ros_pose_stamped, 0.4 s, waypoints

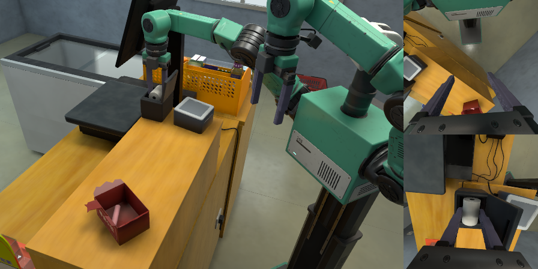R 433 -457 86, -1 2 -100, -71 71 2, 39. L 330 -31 251, 0 0 -100, 0 100 0, 80. Camera 767 446 628, -40 -70 -60, -89 45 7
right_pose: {position: {x: 0.4325, y: -0.4566, z: 0.0865}, orientation: {x: -0.384, y: 0.923, z: 0.012, w: 0.001}}
right_gripper: {position: 0.0385}
left_pose: {position: {x: 0.3300, y: -0.0309, z: 0.2506}, orientation: {x: 0.000, y: -1.000, z: -0.001, w: 0.001}}
left_gripper: {position: 0.0800}

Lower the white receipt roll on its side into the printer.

right_pose: {position: {x: 0.4321, y: -0.4561, z: 0.0691}, orientation: {x: -0.384, y: 0.923, z: 0.016, w: 0.000}}
right_gripper: {position: 0.0535}
left_pose: {position: {x: 0.3300, y: -0.0306, z: 0.2506}, orientation: {x: 0.000, y: -1.000, z: 0.000, w: 0.001}}
